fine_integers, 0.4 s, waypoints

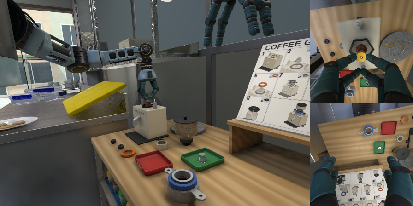R 564 -78 389, 0 0 -100, 0 100 0, 112, tips 19 -66 131, 19 66 131, -19 66 131, -19 -66 131. L 530 415 200, 0 -8 -100, 100 5 0, 17, tips 19 17 130, 19 -16 131, -19 -6 127, -19 5 127. Base. Camera 256 -387 324, 35 92 -18, 93 -36 -6
56399,-7836,38920,0,-31396,29,11170,1857,-6585,13116,1857,6570,13121,-1857,6570,13121,-1857,-6569,13122,52989,41484,19964,21215,22352,-893,1669,1858,1661,12975,1857,-1628,13073,-1857,-563,12723,-1857,455,12717,0,0,0

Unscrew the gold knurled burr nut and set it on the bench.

56448,-7795,38900,0,-31393,18,11170,1857,-6583,13116,1857,6567,13122,-1857,6567,13122,-1857,-6567,13122,54561,42387,20011,7955,29552,-277,215,1870,-288,12082,1857,1575,11269,-1857,1538,11383,-1857,-1635,11417,-5,0,1
